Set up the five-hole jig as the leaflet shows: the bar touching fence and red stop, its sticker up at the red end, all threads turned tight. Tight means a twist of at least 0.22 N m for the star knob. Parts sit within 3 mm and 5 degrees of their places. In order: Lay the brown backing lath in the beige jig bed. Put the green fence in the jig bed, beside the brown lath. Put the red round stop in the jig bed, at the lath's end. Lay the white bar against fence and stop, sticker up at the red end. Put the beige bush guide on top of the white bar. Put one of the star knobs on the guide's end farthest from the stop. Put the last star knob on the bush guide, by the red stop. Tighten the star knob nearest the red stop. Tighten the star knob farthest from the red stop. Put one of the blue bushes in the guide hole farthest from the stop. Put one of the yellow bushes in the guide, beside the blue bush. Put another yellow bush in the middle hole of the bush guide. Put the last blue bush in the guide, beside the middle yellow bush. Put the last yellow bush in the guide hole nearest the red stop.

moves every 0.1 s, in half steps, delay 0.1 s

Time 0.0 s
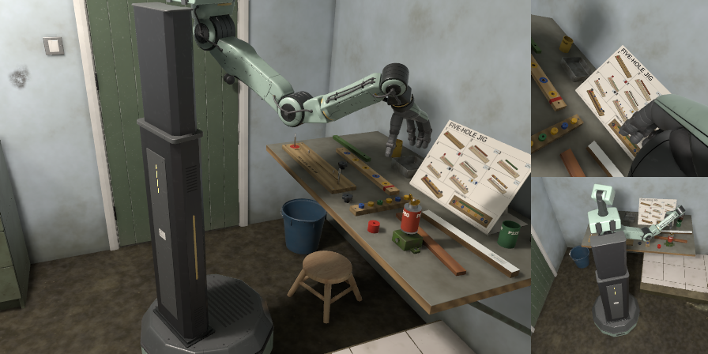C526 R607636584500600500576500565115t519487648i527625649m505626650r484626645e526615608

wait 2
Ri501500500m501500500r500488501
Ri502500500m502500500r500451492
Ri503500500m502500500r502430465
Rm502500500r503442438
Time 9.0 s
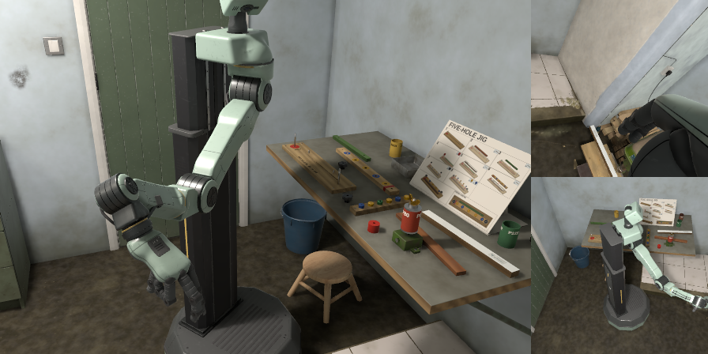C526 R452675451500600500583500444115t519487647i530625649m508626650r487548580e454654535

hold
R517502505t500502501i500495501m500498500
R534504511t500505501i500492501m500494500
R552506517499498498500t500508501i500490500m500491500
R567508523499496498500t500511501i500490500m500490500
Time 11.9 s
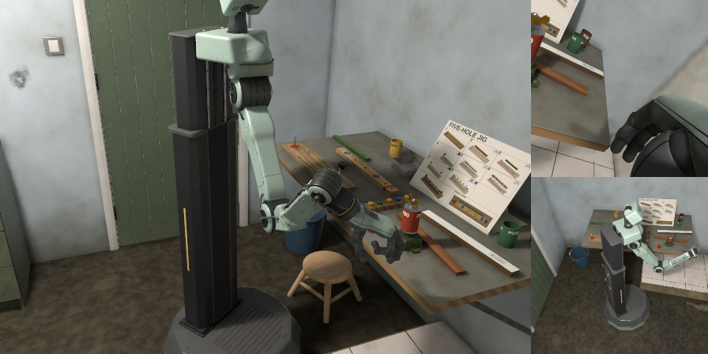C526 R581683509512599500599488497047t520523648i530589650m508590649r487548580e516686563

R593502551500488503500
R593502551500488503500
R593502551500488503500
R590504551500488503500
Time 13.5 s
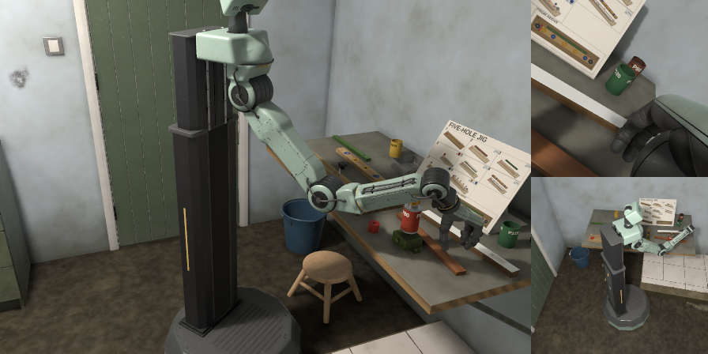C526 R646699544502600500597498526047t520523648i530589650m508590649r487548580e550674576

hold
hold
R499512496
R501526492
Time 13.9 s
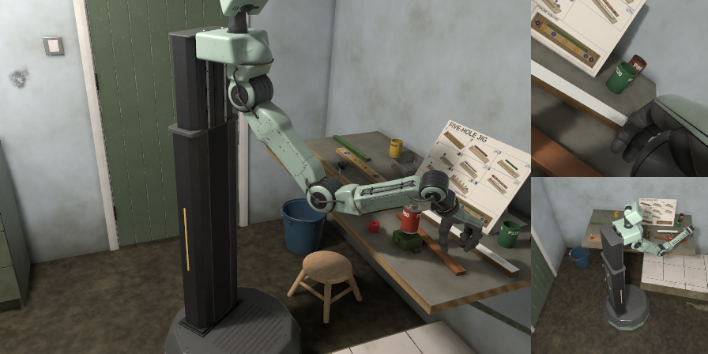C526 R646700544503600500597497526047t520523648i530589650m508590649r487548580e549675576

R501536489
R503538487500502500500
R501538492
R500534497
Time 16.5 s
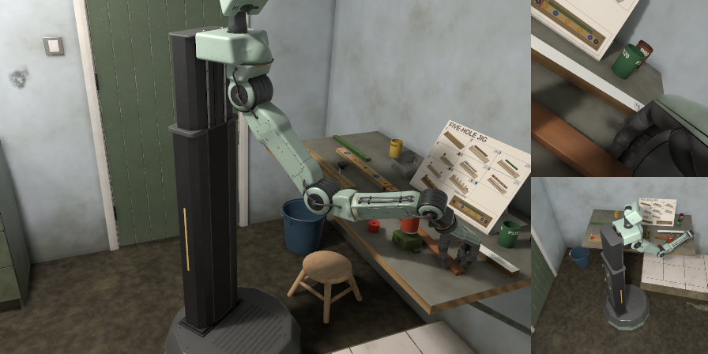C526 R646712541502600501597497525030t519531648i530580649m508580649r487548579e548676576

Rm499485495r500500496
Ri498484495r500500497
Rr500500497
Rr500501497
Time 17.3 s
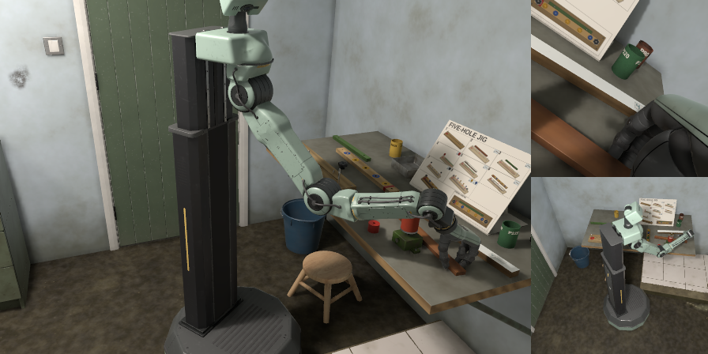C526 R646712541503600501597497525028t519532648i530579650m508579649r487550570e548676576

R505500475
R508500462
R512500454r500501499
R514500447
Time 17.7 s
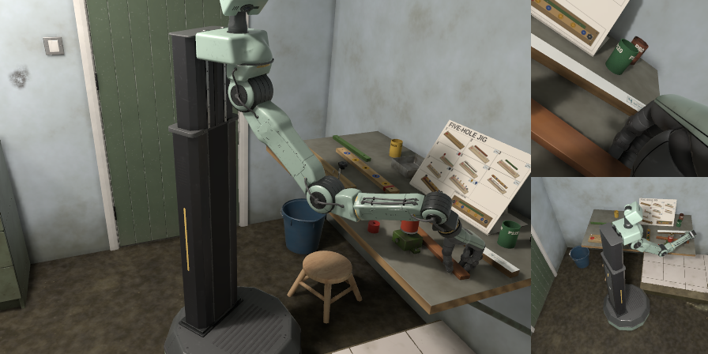C526 R648712534502600501597497525028t519532648i530579650m508579649r487551568e550671571

R516500441
R515500439
R515500442
R514500447
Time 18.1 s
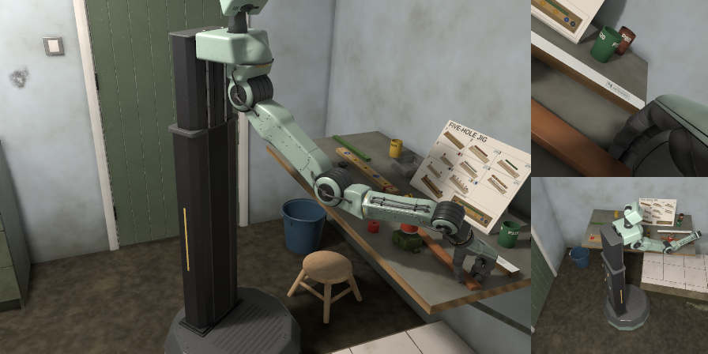C526 R651712523502600501597497525028t519532648i530579650m508579649r486551568e554662565

R513500453
R512500464
R507500474
R501502486
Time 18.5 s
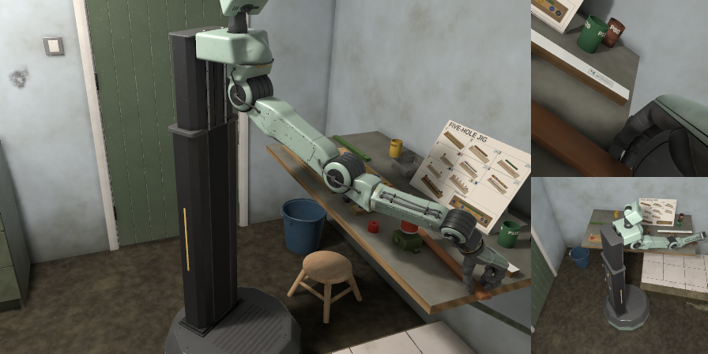C526 R653712513502600501597497525028t519532648i530579650m508579649r486551568e559647557

hold
R501504502
hold
hold
Rt501516496i499492498m500492497
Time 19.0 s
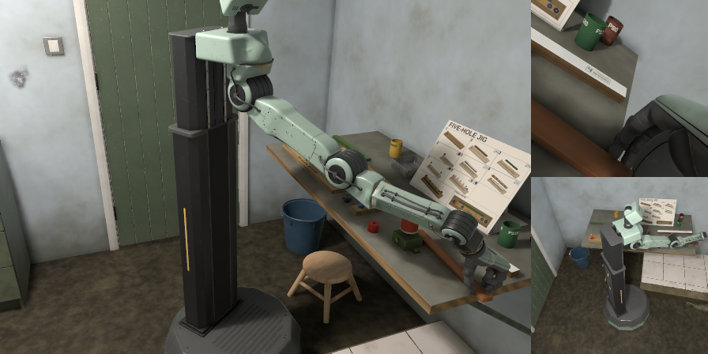C526 R653712512503600501597497525029t519531648i530579650m508579650r486551568e560643555

Rt499500500i500499500m500499500
Rt500499500i500501500m500501500
R500504500
Rt501500500i500501500m500501500
Rt500499500i500501500m500501500
Rt500495500i500505500m500505500r500500501
Rt500491500i500510500m500509500r500498506
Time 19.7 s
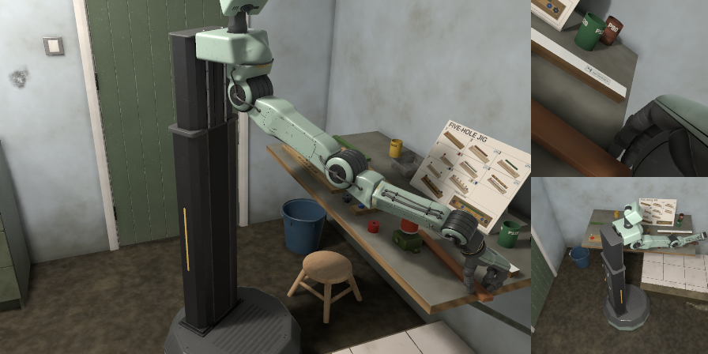C526 R653712512503600501597497525033t520530648i530582650m508582650r486551568e560642555

Rt500490500i500508500r500499506
Rt500491500i500503500m500503500r500499507
Rr500499506
Rt500496501r500498505
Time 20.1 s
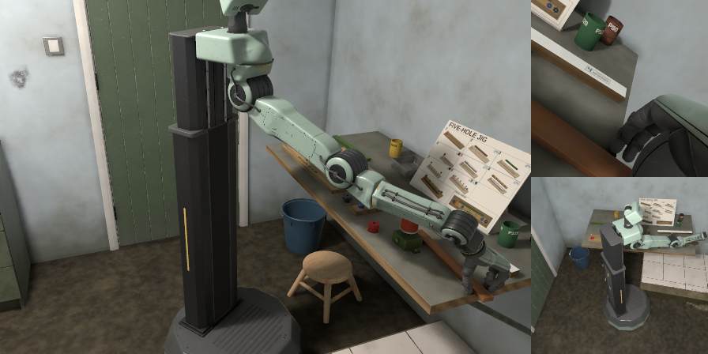C526 R653712512503600501597497525048t519522648i530590650m508590650r487550574e560642555

Rr500499503
hold
Rt500498501r500500501
hold
Rt500499500
R498496501
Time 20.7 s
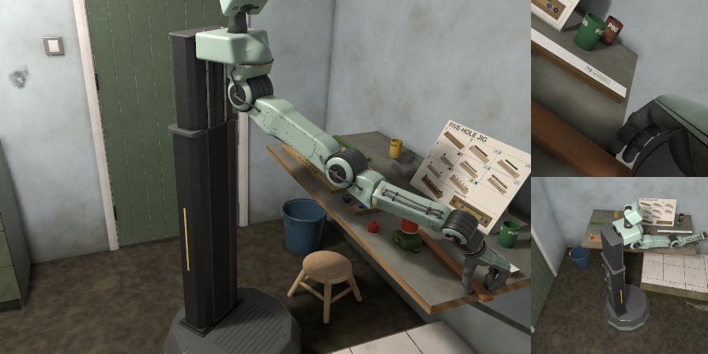C526 R654712512503600501597497525049t520521649i530589650m508589650r487548580e560642555

R498478501t500499500
R500454503t500502500
R498434510
R495430522t500502500
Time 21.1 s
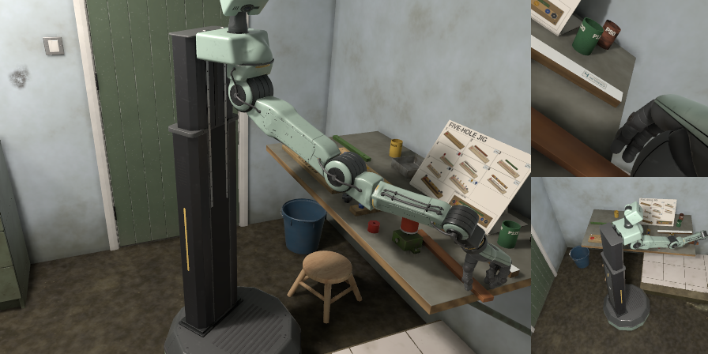C526 R653707512503600501597497525049t519521649i530589650m508589650r487548580e559646556

R492438535
R488448543501498502500
R484456554
R484462567
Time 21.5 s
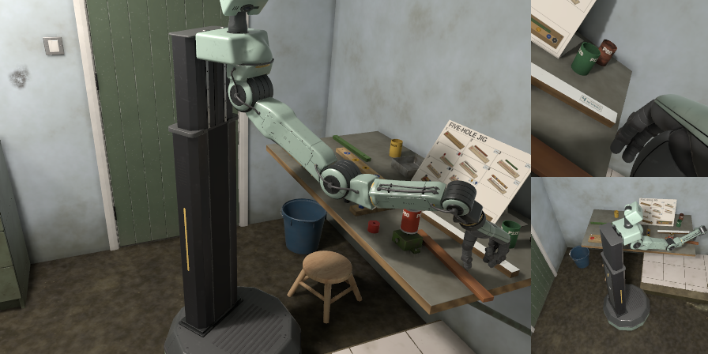C526 R652693519503600500597497525048t520522649i530589650m508589650r487548580e557654560

R482470574
R481484572
R483504568501498502500
R488528551
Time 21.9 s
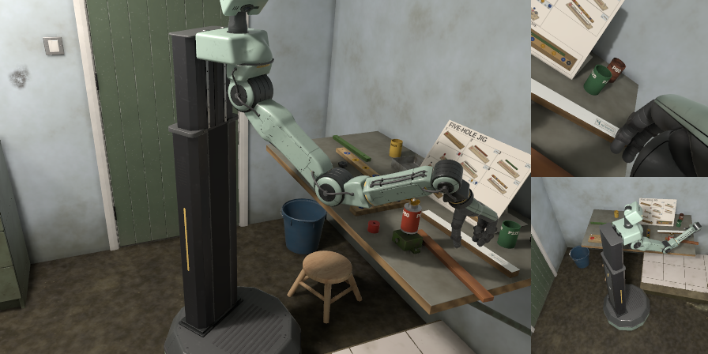C526 R647687536503600500597497525048t520522649i530589650m508589650r487548580e554667570

R494544533
R497546515
R498540504
R498522501
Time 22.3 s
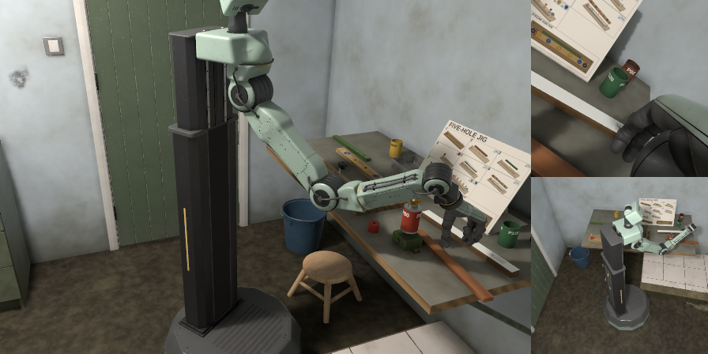C526 R646696542502600501597497526048t520522649i530589650m508589650r487548580e551672574

R500506500
hold
hold
R500512500
R500526500
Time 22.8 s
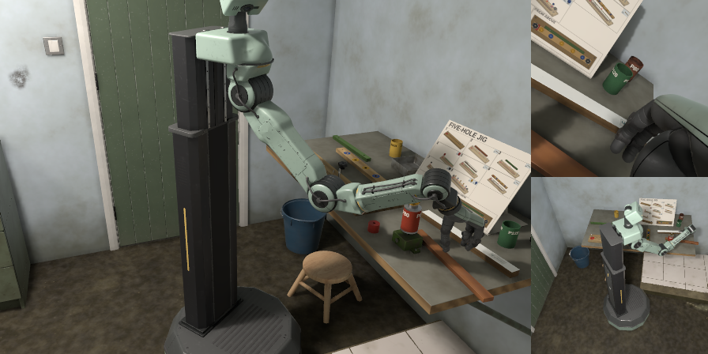C526 R646698542502600501597497526048t520522649i530589650m508589650r487548580e550673574

R500540500
R500546500
R500544500
R500536500
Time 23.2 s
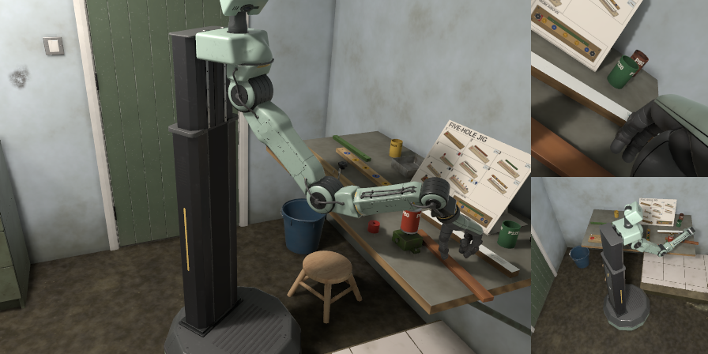C526 R646705542502600501597498526048t520522649i530589650m508589650r487548580e549675575

R500528500
R498522501
R500512500
R500504500
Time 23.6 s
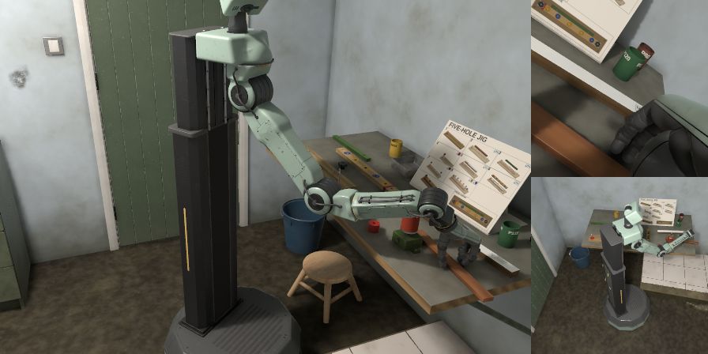C526 R646712542502600501597497526048t520522649i530589650m508589650r487548580e548676576

Rt500501500
Rt500502500i500499500m500498500
Rt500506500i500495500m500495500
Rm500495500
Rt500506500i500495500m500495500
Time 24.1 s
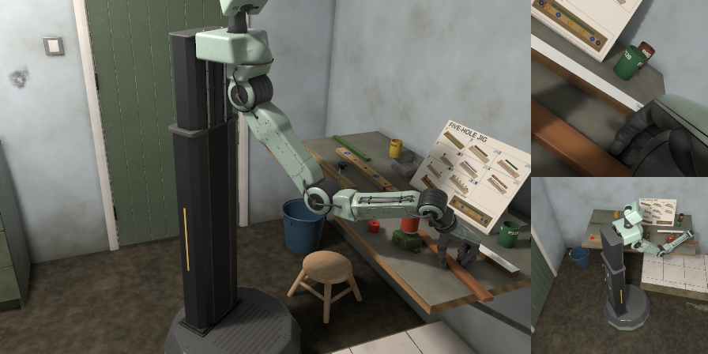C526 R646712542502600501597498526040t520526649i530585650m508585650r487548580e548676576

Rt500505500i500495500m500495500
Rt500506500i500495500m500495500
Rt500506499i500495500m500495500
Rt500503499i500495500m500498500
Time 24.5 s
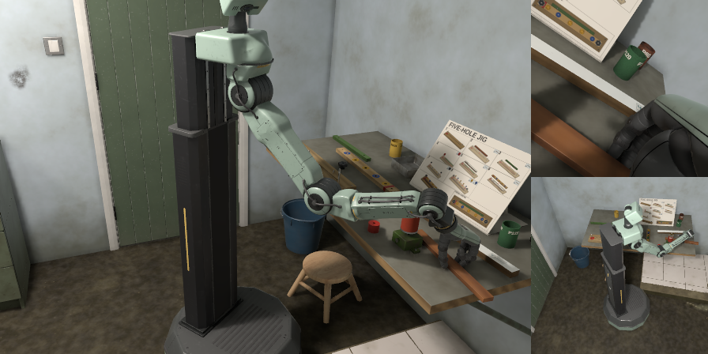C526 R646712542502600501597498526032t520529649i530580650m508580650r487548580e548676576

Rt500508498i500498499m500497499
Rt501521495i499493498m500492497r500501497
Rt503532490i498488496m499487494r500500496
Rt503534488i498485495m499485493
Rt503533489i498484495m499484494r500500497
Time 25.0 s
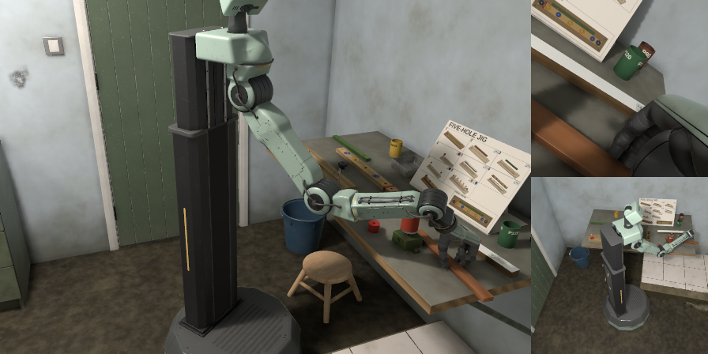C526 R646712542502600501597498526028t520532648i530579650m508579650r487549577e548676576

Rr500500497
Rr500500497
Rr500501497
Rr500501497
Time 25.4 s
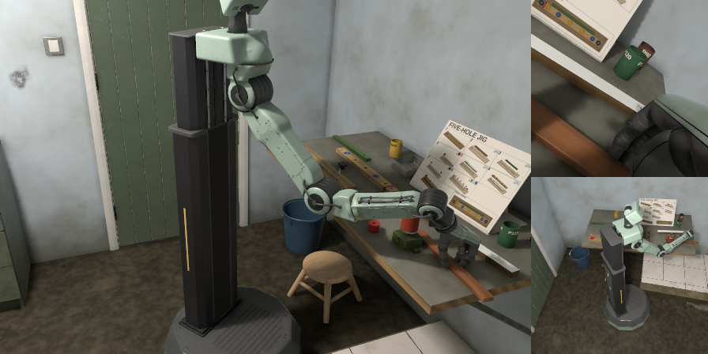C526 R646712542502600501597498526028t520532649i530579650m508579650r487549573e548676576

R500498500
R500486500r500501497
R500468503
R503450513
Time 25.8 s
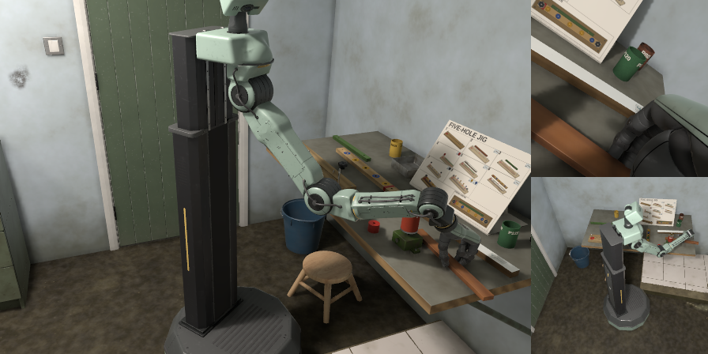C526 R646709542502600501597497526028t520532649i530579650m508579650r487550569e548676576

R505444529499498498500m499484493r500502498
R508448555
R508456576
R505466589498498501500
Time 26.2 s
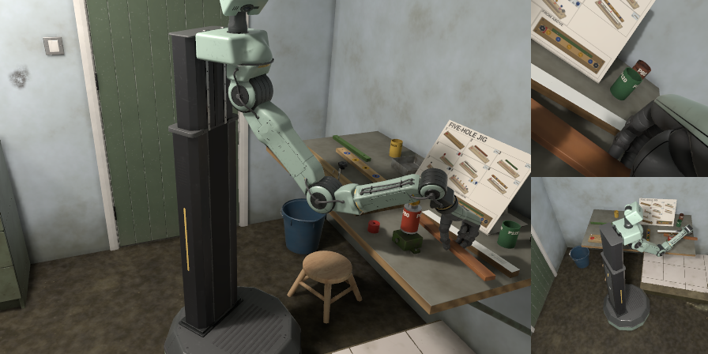C526 R647699551503600500596497527028t520532649i530579650m508579650r486552567e550676578

R502472594
R499478594500496500500
R494482595500496500500
R494484595499498498500
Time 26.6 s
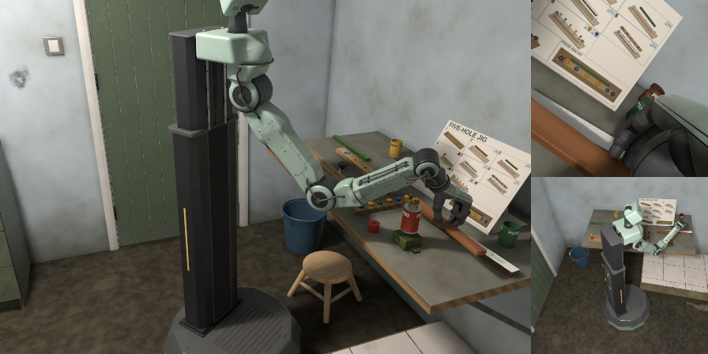C526 R647693574503600499596497529028t520532649i530579650m508579650r486552567e550681591

R491486597499498498500
R488486597500496500500
R487488595498496501500
R486488594
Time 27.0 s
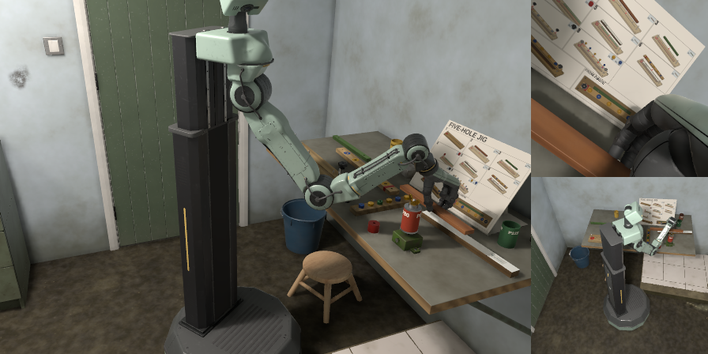C526 R645690596504600497595497531028t520532649i530579650m508579650r486552567e549685601

R482490595500498500500
R479490594500496500500
R476490594500496500500
R476492594
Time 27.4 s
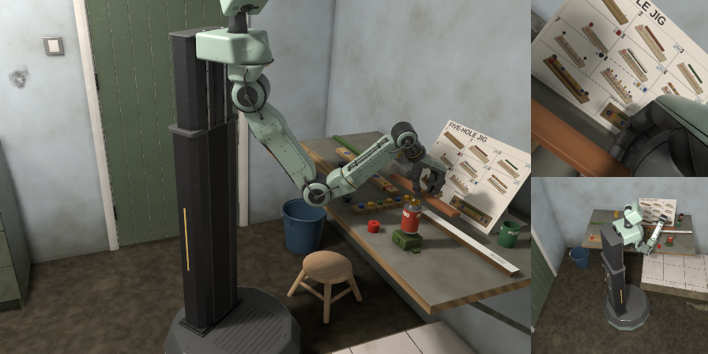C526 R640688617505600497595497533028t520532649i530579650m508579649r486552567e546688611

R475492593500498500500
R472492592500496500500
R469492592500496500500
R465492590
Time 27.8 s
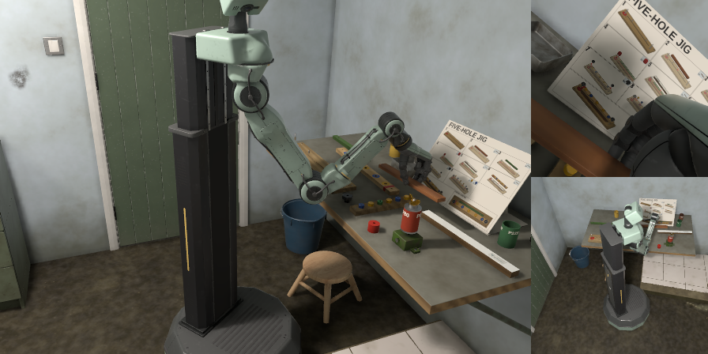C526 R634686637505600496594496534028t520532649i530579650m508579649r486552567e543690621

R464492589500498500500
R461492588
R460492587
R457494586501498502500
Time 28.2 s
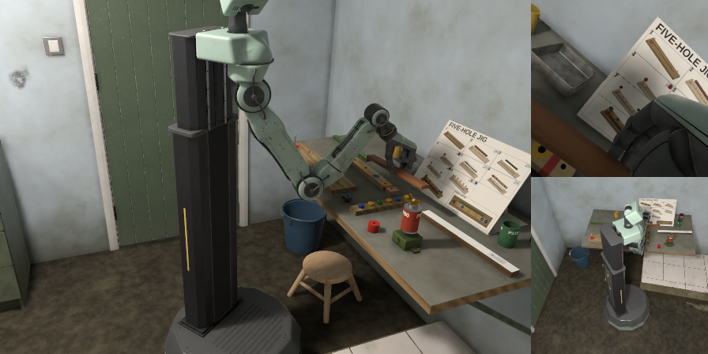C526 R627685655505600496594496535028t520532649i530579650m508579649r486552567e541691628

R456494585
R453494585503498500500
R449494583
R446494580
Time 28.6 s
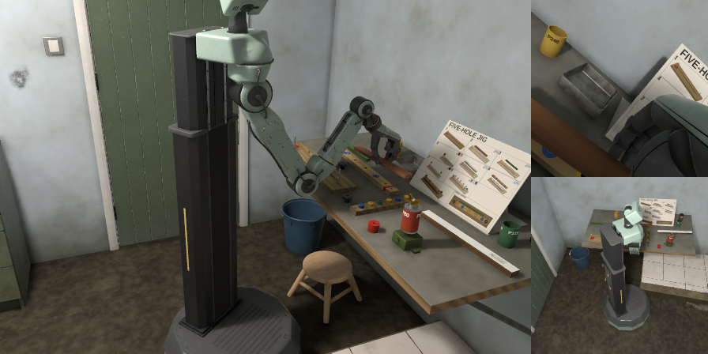C526 R617684674505600497593496536028t520532649i530579650m508579649r486552567e536692637

R444494577501500502500
R440498575503500503500
R437498574
R434498571
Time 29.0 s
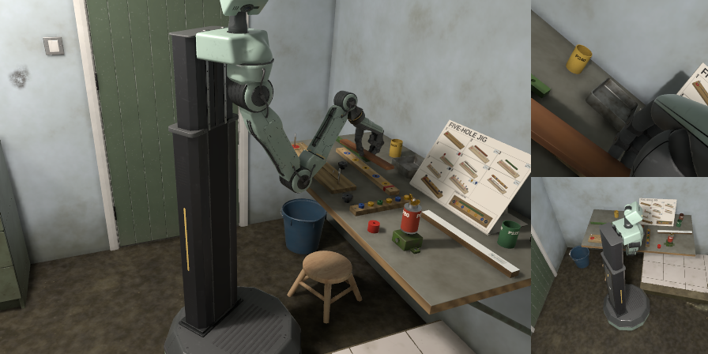C526 R604683691505600498593497536028t520532649i530579650m508579649r486552567e531693645

R430498567503500503500
R427502562
R424504559504500502500
R422508553
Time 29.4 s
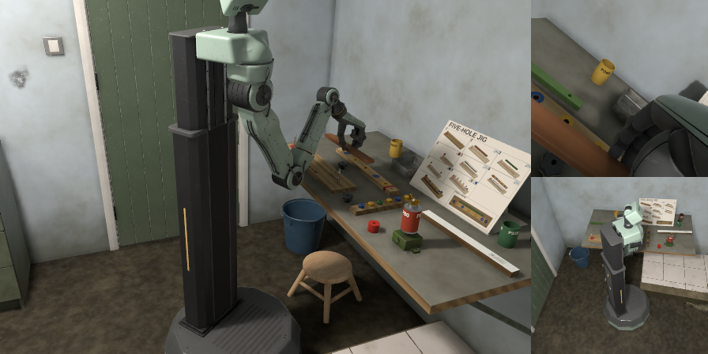C526 R586684708504600499593497535028t520532649i530579650m508579649r486552567e521694653

R418510548
R415518541
R416526532503498503500
R424538520
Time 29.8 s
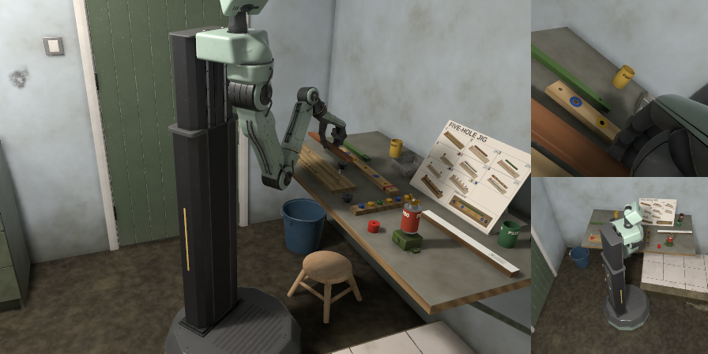C526 R568688717503600501593497536028t520532649i530579650m508579649r486552567e510697654

R439550511
R461558506
R483558501
R494548499
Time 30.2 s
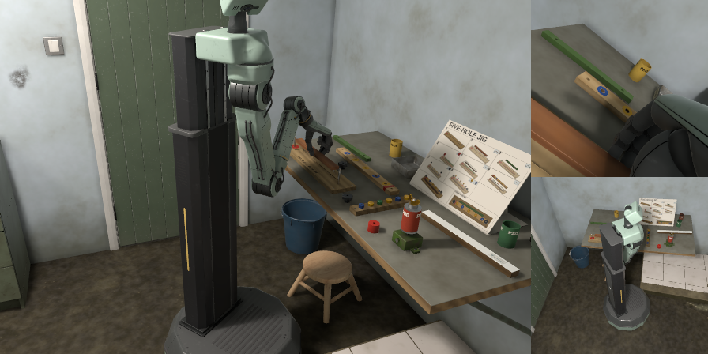C526 R558700719503600501593497536028t520532649i530579650m508579649r486552567e502701646

R499534498
R500518500
hold
hold
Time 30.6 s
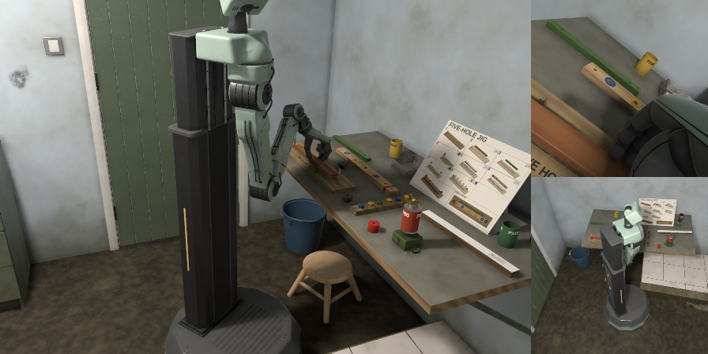C526 R558705719502600501593497536028t520532649i530579650m508579649r486552567e501702643

hold
R503506497503500500500
R504512499504500502500
R503510500503500503500
hold
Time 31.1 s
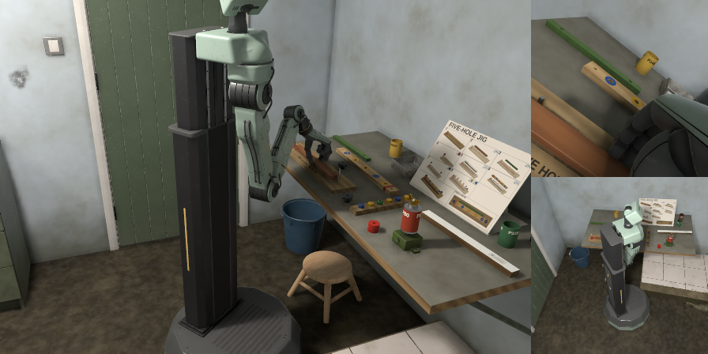C526 R559706719501600503593498536028t520532649i530579650m508579649r486552567e501702641

R501502502
R500504500
R499504498
R500504500
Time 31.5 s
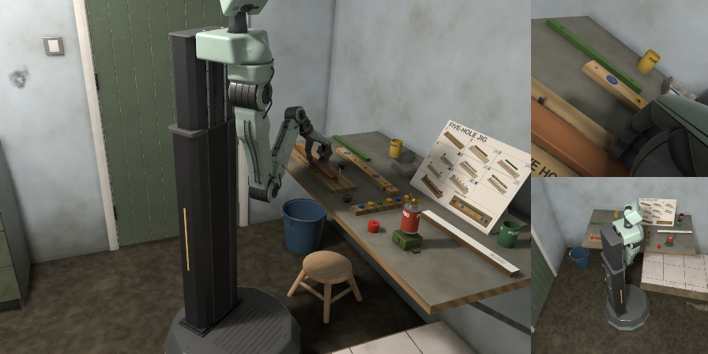C526 R559707719501600503593498536028t520532649i530579650m508579649r486552567e500703641

hold
R500502500
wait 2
Rt501517496i499492498m500492497
Rt499500500i500499500m500499500
Rt500499500i500501500m500501500
